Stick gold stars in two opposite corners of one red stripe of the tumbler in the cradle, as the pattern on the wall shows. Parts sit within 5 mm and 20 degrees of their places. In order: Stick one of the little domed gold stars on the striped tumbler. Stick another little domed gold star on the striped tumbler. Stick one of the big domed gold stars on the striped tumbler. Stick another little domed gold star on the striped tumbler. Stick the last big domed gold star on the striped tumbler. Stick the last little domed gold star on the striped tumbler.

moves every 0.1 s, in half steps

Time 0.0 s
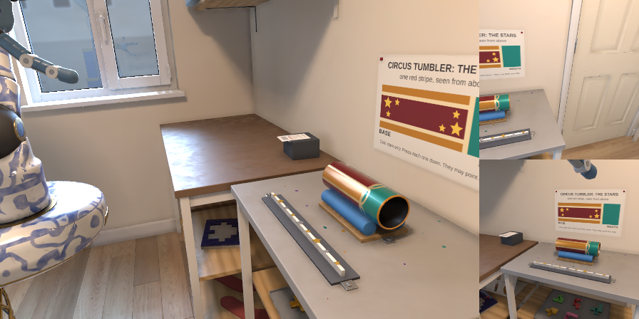C518 R445484365599513493488541410142t500418647i571541647m429541647e368455446

hold
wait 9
R501504502
R507518503500496507500
R515542509499490520500e490492480
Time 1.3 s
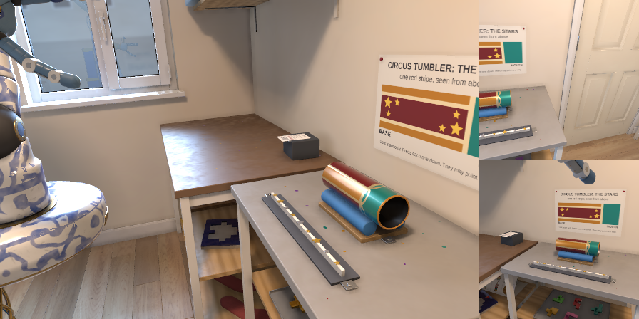C518 R446487366598517495488540409142t500418647i571541647m429541647e368455446

R522570516494484532500e479488468
R525596527489478543500e477486457
R523618533482470554500e481484445
R518630536474462559500e487482435
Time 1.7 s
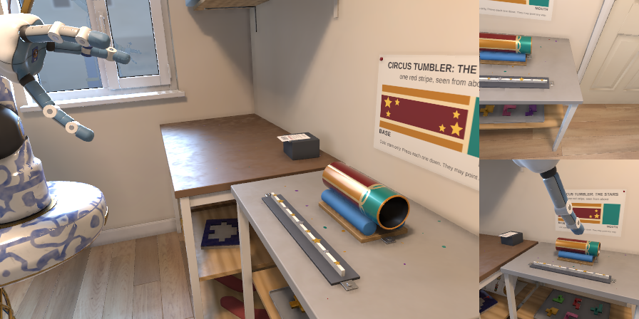C518 R451510372587548509495528404142t500418647i571541647m429541647e364452437

R513632535461454561500e494482428
R508628531450446559500e507482426
R510618522440438555500e521484429
R520600516434432545500e533488433
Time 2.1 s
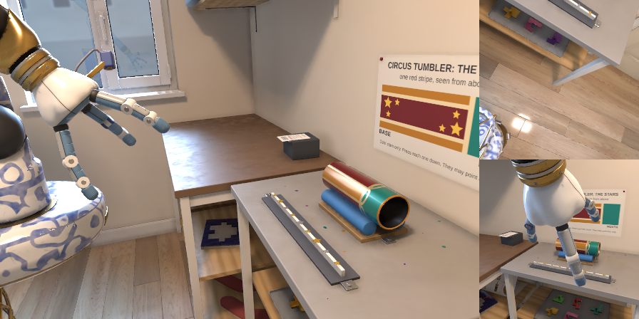C518 R453538378554583513531494405142t500418647i571541647m429541647e365448421

R535580513431426533500e543492444
R549562516432424520500e550494456
R562546527438424511500e550498468
R567530538447428503500e549500480
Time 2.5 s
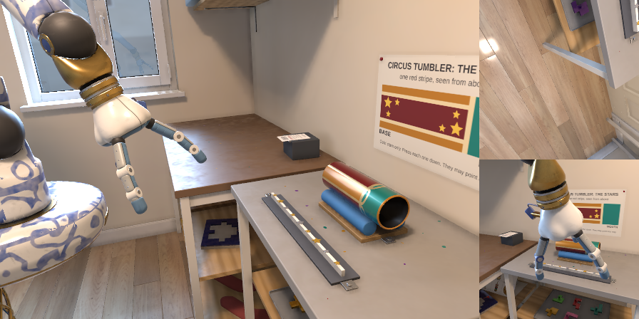C518 R464551382540592496577464447142t500418647i571541647m429541647e376447410

R564520544457436497500e543500489
R554514544467448493500
R541510538477462494500
R523504525488476496500
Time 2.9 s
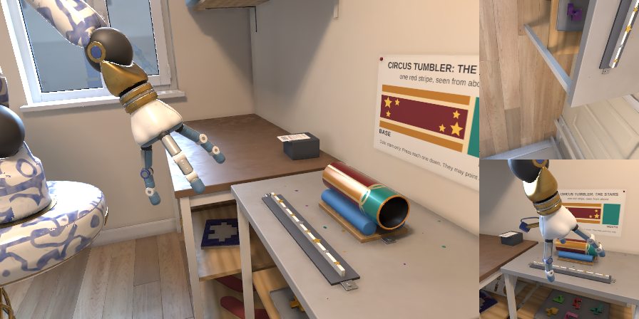C518 R475554390545589491588454486142t500418647i571541647m429541647e384447409

hold
hold
R500500500
hold
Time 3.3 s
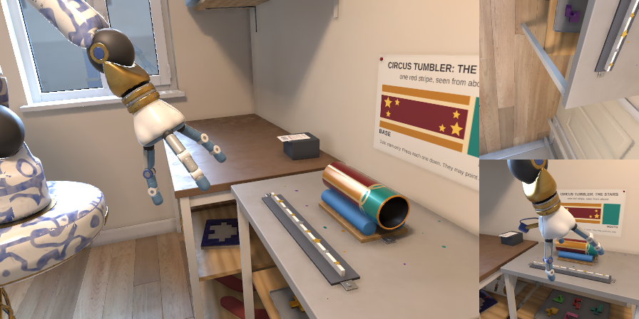C518 R475554391546588491588453488142t500418647i571541647m429541647e385447409

hold
B503499500
B509497500
B517495499
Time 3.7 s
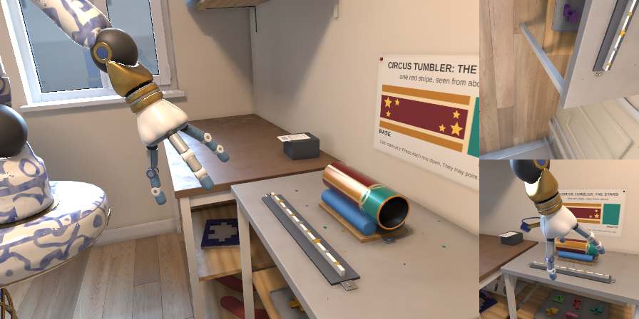C518 R478554391546588491588453488142t500418647i571541647m429541647e386447409

B524494499
B530492499
B535490499
B540488498
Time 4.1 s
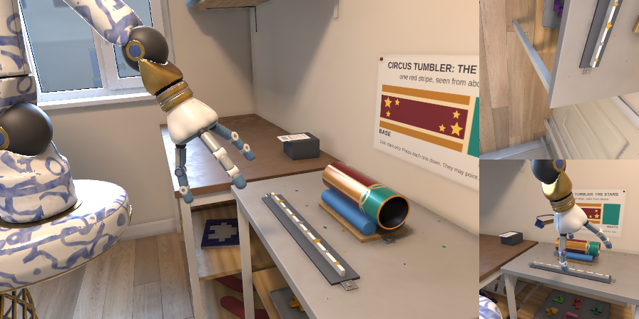C518 R492554391546588491588453488142t500418647i571541647m429541647e399447409

B544487498
B547487498
B548487498
B548486498
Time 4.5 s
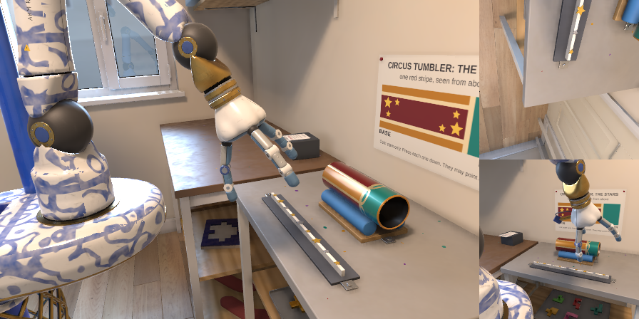C518 R512554390546588491588453487142t500418647i571541647m429541647e419447409

B547486498
B546487498
B542488499
B537490499
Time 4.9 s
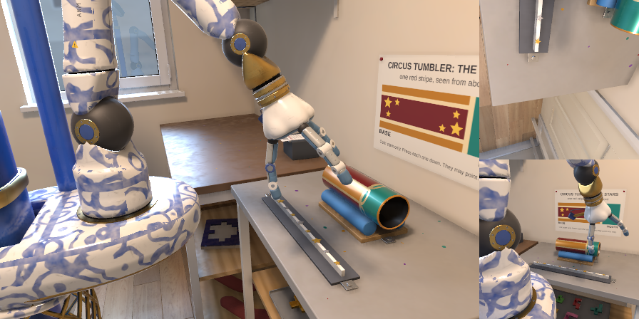C518 R532554389545589491588454487142t500418647i571541647m429541647e439447409

B532491499
B526493499
B519494499
R497498499 B512497499
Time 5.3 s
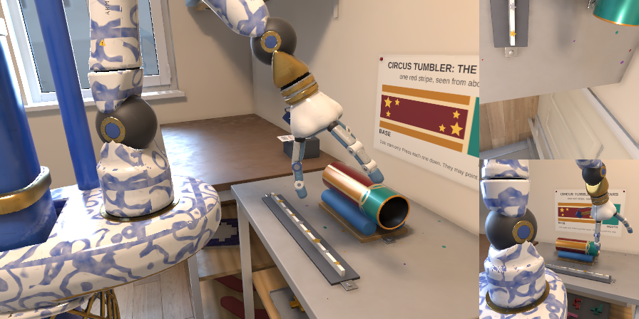C518 R542554389546589490588454487142t500418647i571541647m429541647e451447409

hold
hold
hold
hold
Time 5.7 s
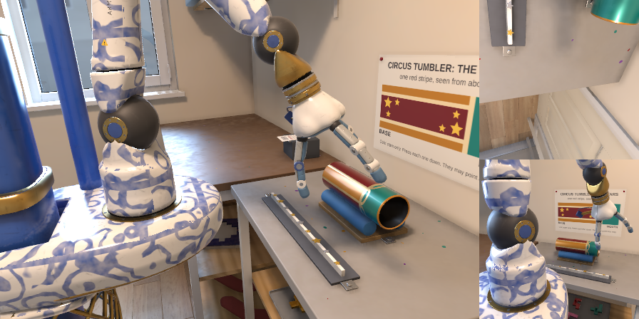C518 R543554389546588490587453487142t500418647i571541647m429541647e452447409

hold
hold
hold
R500504500
R497520499t500506500i495497500m505497500
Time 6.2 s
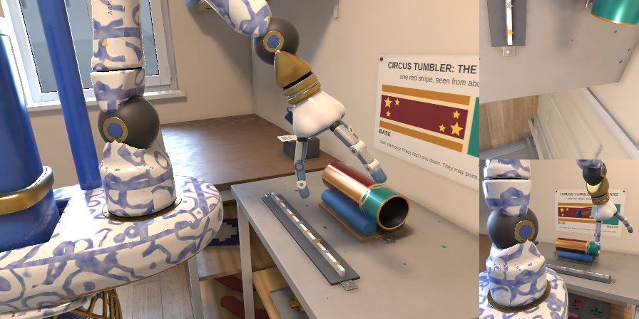C518 R543554389546588490587453487142t500418647i571541647m429541647e453447409

R494540499502500503500t500512500i490494500m510494500
R494558499505500516500t500511500i490494500m510494500
R494570499511500531500t500509500i491495500m509495500
R496572498514498541500t500506500i491495500m509495500
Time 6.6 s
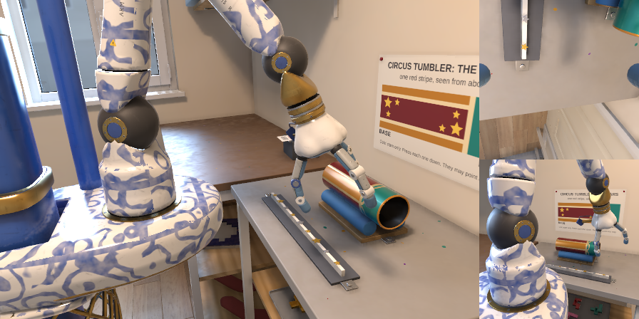C518 R541566389535593494592464485122t500431647i560534647m440534647e464449406

R499568498514498544500t500505500i491495500m509495500
R501566497514498544500t500505500i491495500m509495500
R501566497513498539500t500507500i491495500m509495500
R501560497511500528500t500508500i491494500m509494500
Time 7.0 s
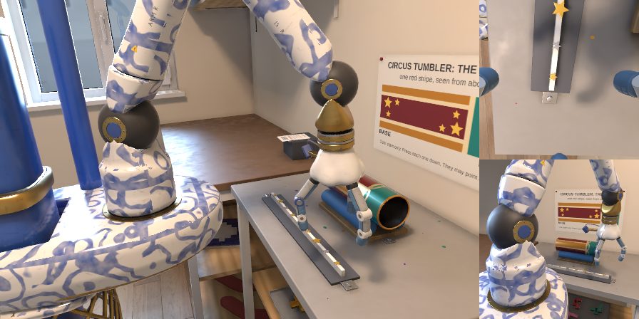C518 R540580389505600505599496484101t500438647i549528647m451528647e485457400

R500548500505500516500t500508500i490494500m510494500
R498526501502500506500t500508500i490494498m510494498
R500508500t500508499i490494493m510494493
R500500500500500500500t500508500i489494489m511494489
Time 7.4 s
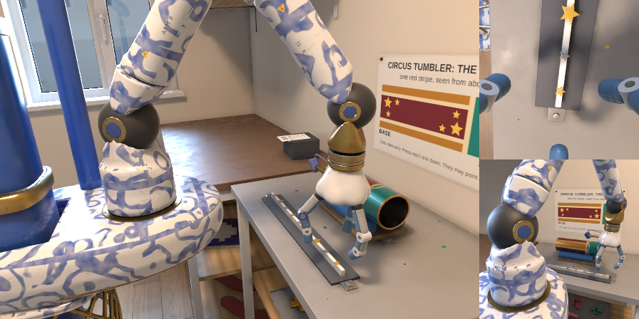C518 R540587389497600507599504484075t500448647i537521645m463521645e492462399

Rt500508500i489494488m511494488
Rt500511494i490495492m510495492
Rt500512490i491495496m509495496
Rt500512487i492495499m508495499
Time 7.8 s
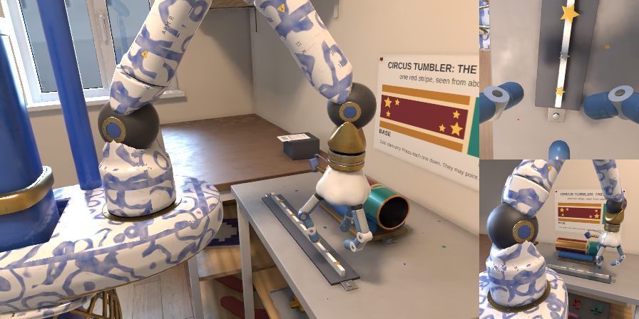C518 R540587389497600507599504484048t500461642i524514633m476514633e492462399

Rt500511491i495497499m505497499
Rt500509495i495497499m505497499
Rt500507499i496497500m505497500
Rt500505500i496498500m504498500
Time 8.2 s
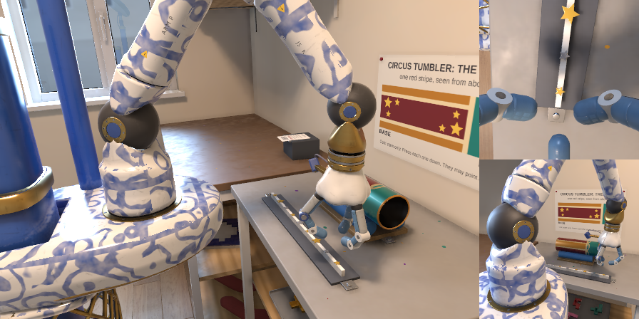C518 R540587389497600507599504484029t500473633i518510632m482510632e492462399

Rt500505500
Rt500507500
hold
R500508500t500500499i499499499m501499499
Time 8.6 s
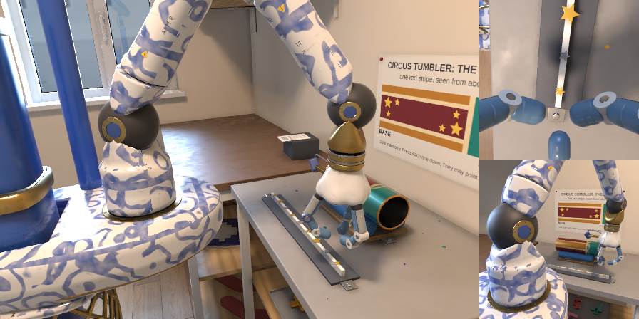C518 R540587389497600507599504484021t500481633i515509633m484509633e492462399

R498526504500502500500t500501498i496497497m504497497
R497540507t500501500i501500500m499500500
R499540506i501501501m499501501
R498530501499502498500
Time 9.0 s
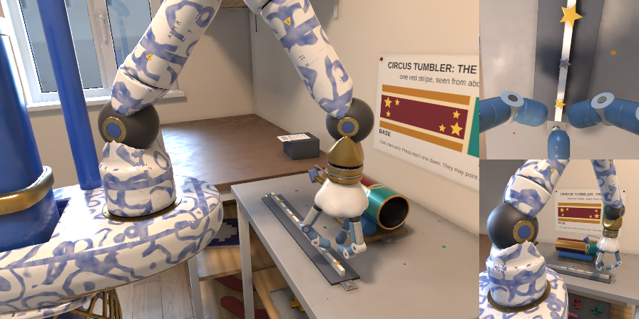C518 R540594390497600507599504483019t500481632i515508632m485508632e496465398

R500514500
R500504500
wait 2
R500500500
R499504498
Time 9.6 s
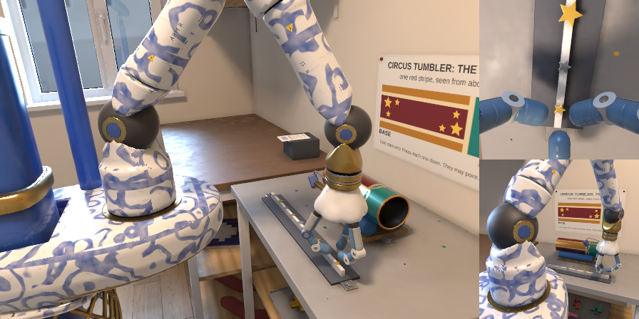C518 R540596390498600507598503483020t500482633i515509632m485509633e497466398

R501508497501498502500
R501510497
R501508497
R501508497
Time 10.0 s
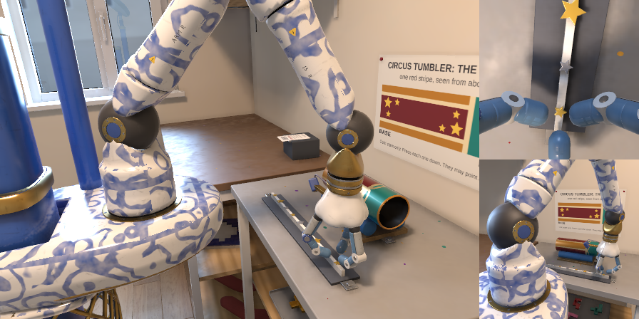C518 R540598389497600507599504483020t500482633i515509632m485509633e499467397

R501508497
R500508500
R500506500
R500504500
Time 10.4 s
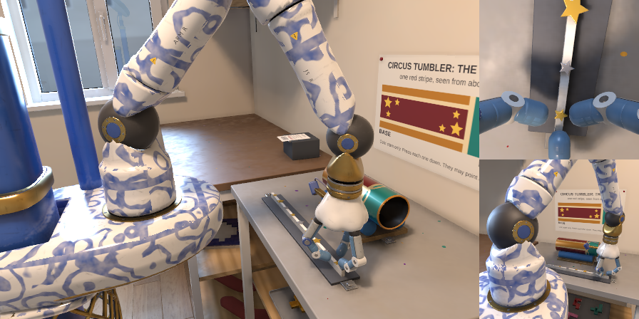C518 R540600389497600507599504483020t500482633i515509632m485509633e500469396

R500504500
R500506500
R500506500
R500504500
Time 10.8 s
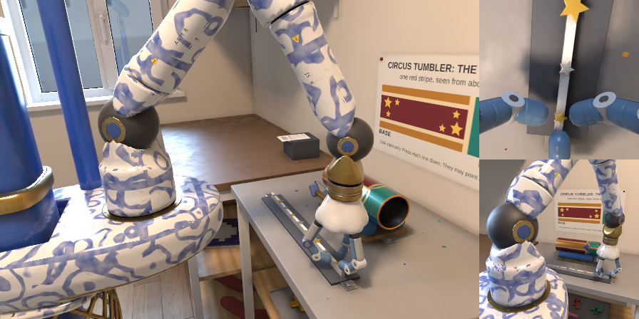C518 R540601389497600507599504483020t500482633i515509632m485509633e500469396

R500504500
R500506500
R500506500
R500498500
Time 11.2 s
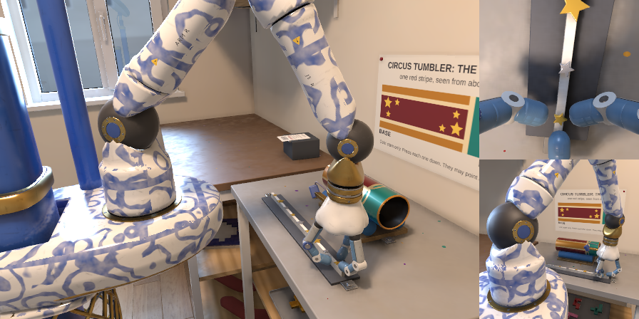C518 R540601389497600507599504483020t500482633i515509632m485509631e501470396

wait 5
R498502501
R498504501m499500501
R500500500
hold
hold
hold
hold
Rm498500501
Rt500501500m499500501
Rt500505500i496497500m504498501
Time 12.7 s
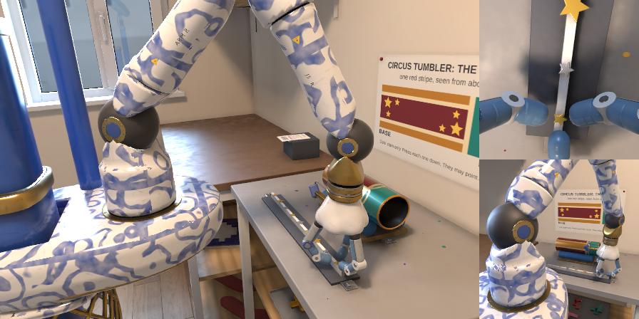C518 R540601389497600507599504483020t500482633i515509632m485509632e501469396

Rm504498500
R502500499t500505500i496497500m504498500
Rt500504500i496498500m504497500
Rt500504500i496498500m504498500
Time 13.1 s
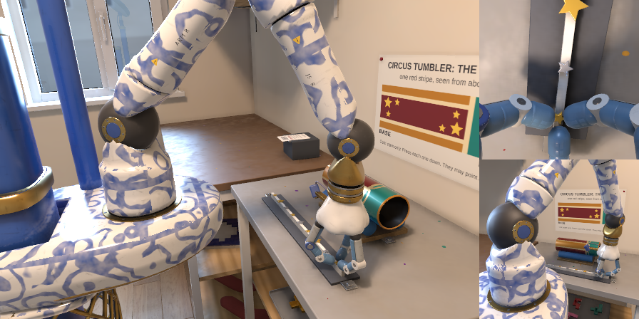C518 R540601389497600507599504483009t500488633i511506633m489506632e501470396

Rt500504500i495498500m504498500
Rt500499500i495498500m502499500
Rt500502498i498499498m502499498
hold
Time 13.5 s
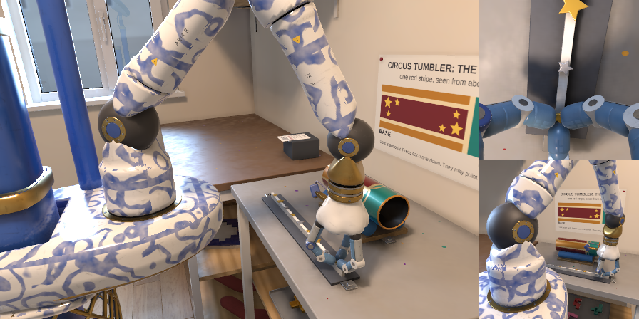C518 R540601389497600507599504483006t500488633i509505634m491505633e501469396

hold
Rt500502499
hold
hold
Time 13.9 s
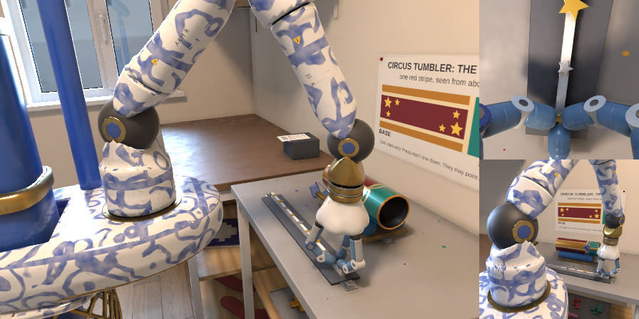C518 R540601389497600507599504483006t500489633i509506633m491506633e501470396

R501486502501500497500
R503464505498500494500
R511440517496500486500
R524422534492500477500
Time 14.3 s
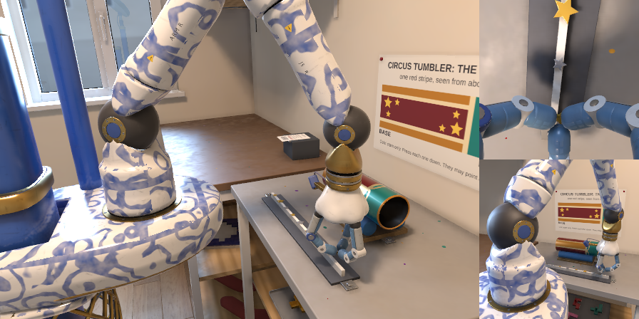C518 R541594390502600506599499483006t500489633i509506633m491506633e495465398

R535420551490502466500
R543430563490502459500
R552444569495502456500
R554454572500502455500
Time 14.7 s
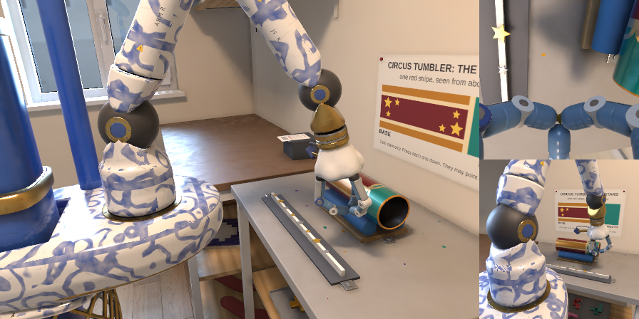C518 R551579403530595500594470483006t500489633i509506633m491506633e482455408

R556462573504500466500
R559468576507500488500
R555478567506500517500
R546486553504498540500
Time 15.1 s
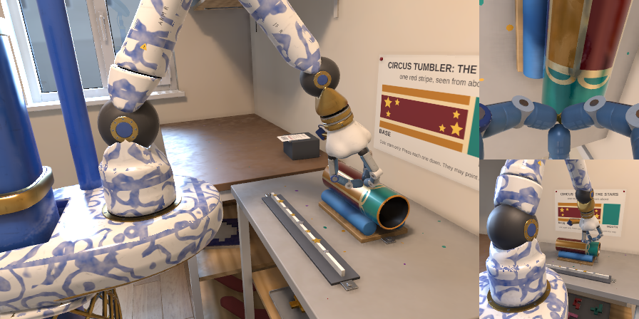C518 R563572418538592503591463481006t500489633i509506633m491506633e483456416

R537492538501498554500
R533496533500498559500
R533500536497498559500
R534506538496498557500
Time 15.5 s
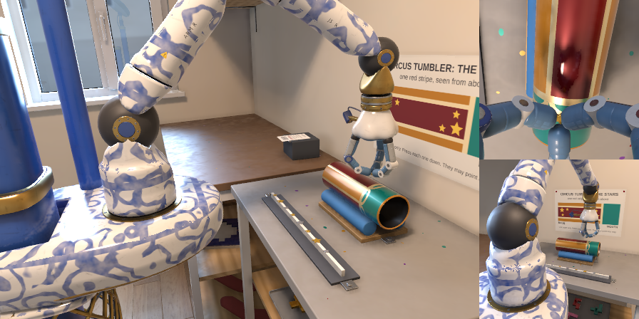C518 R570571426498600503598502482006t500489633i509506633m491506632e500468421

R527516535495500548500
R517528527498500534500
R508524516500500519500
R503514505
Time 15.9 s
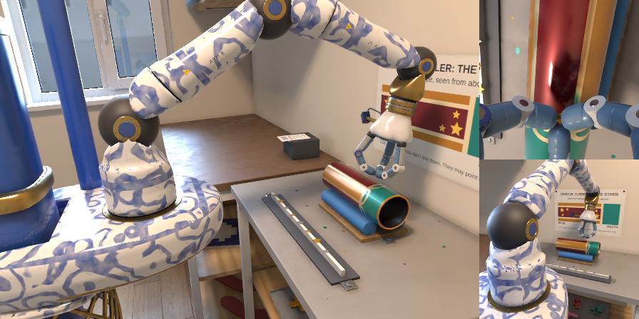C518 R573575432472596501594528483006t500489633i509506633m491506632e515486424

R500504500
hold
hold
hold
R501504497
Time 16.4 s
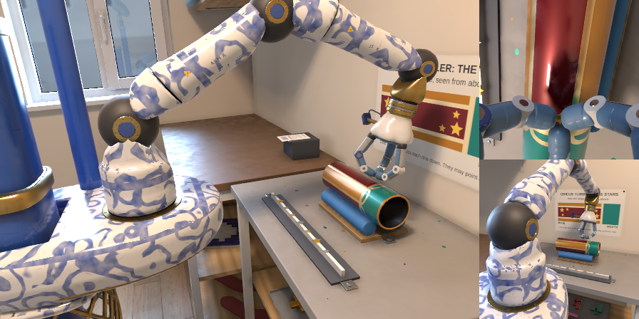C518 R573575432472596501594528483006t500489633i509505633m491506632e515487424

R501506497498500501500
R502506496
R501506497
R499506498
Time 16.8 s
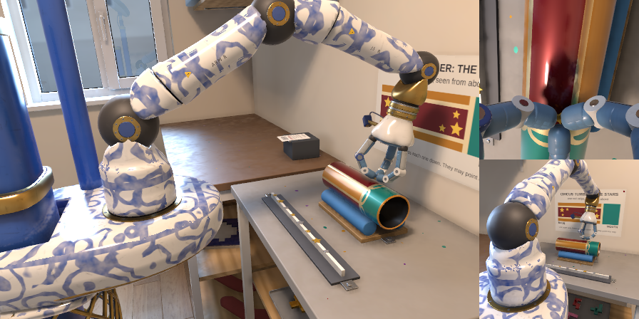C518 R573577431471596500594528482006t500489633i509505633m491506632e516488424

hold
R498504501
hold
R499504498
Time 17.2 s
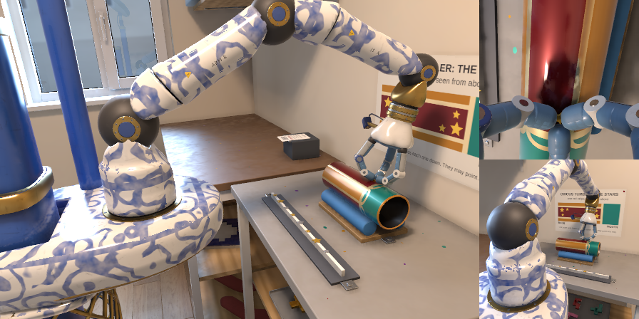C518 R573578431471596500594528482006t500489633i509505633m491506632e516488424

R499504498
R497504499
R500500500
hold
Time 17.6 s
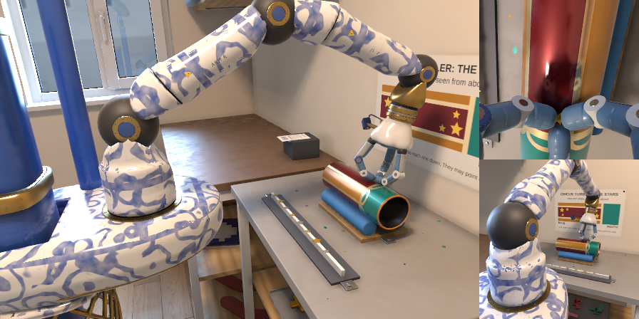C518 R573578431471596500594528482006t500489633i509505633m491505632e516488424

hold
hold
hold
hold
R500496500
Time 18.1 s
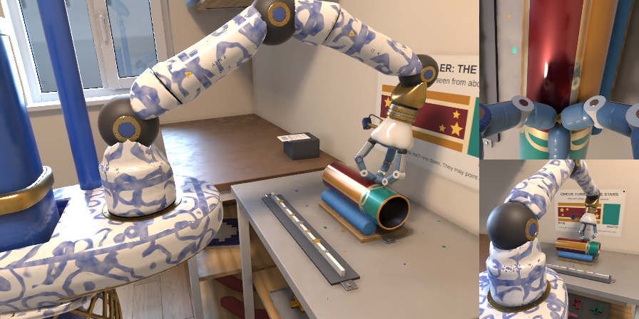C518 R573578431471596500594528482006t500489633i509505633m491506632e516488424

R498496501
R496496500501500497500
R496498500502500492500
R497500499
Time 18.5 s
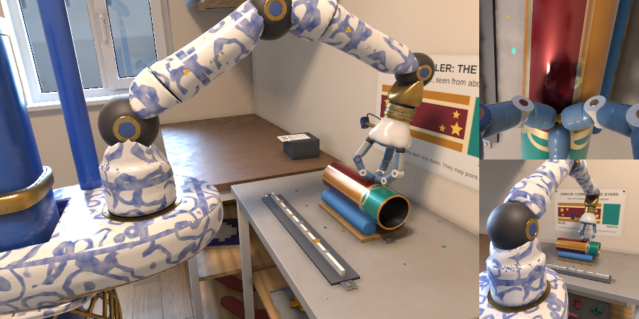C518 R573578431475597501595525483006t500489633i509505633m491506632e514486424

hold
R502502499
hold
hold
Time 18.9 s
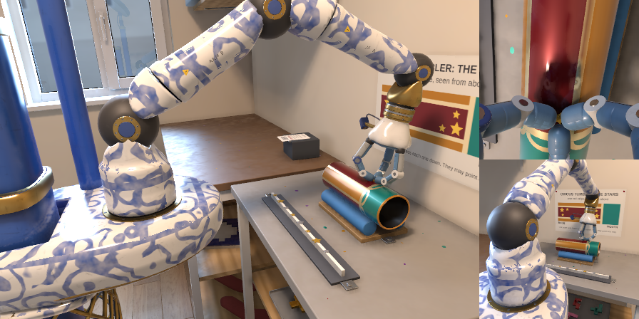C518 R573578431475597501595525483006t500489633i509505633m491506632e514485424

Ri498498499m501499500
Ri499499499
Rt500501500
Rt500499500i501500500m499500500
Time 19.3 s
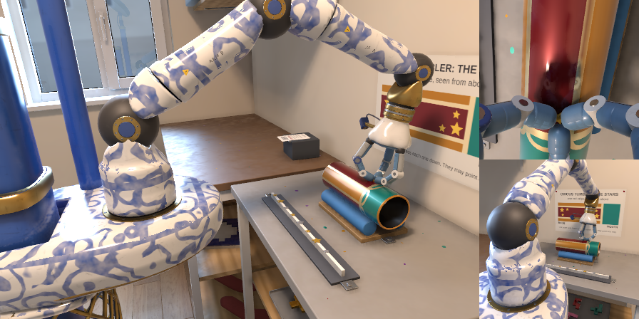C518 R573578431475597501595525482006t500489633i509505633m491505633e514485424

Rt500498500i501501500m499501500
Rt500497500i502501500m498501500
Rt500497500i503502500m497502500
hold
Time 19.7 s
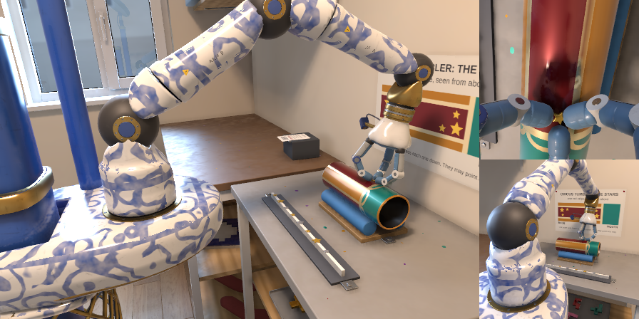C518 R573578431475597501595525483011t500486633i512507633m489507632e514485424

hold
R500498500
R500494500
R501490502
hold
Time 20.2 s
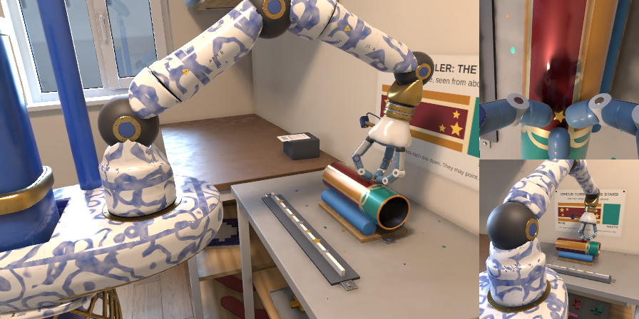C518 R573577431475597501595525482014t500485633i513507633m487507633e514485424

hold
hold
R501500497t500506499i496498500m504497500
R501502497
R501502497t500506500i496497500m504497500
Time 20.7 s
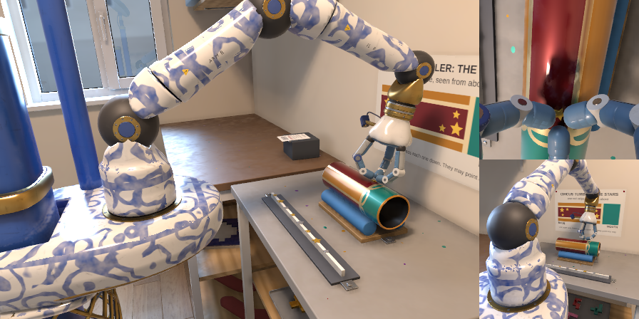C518 R573577431475597501595525483007t500489633i510506633m490506633e514485424

R500502500t500505500i496497500m505498500
R500502500t500505500i496497500m505498500
R500504500i495498500m505498500
R499504498t500502499i497499498m503498498
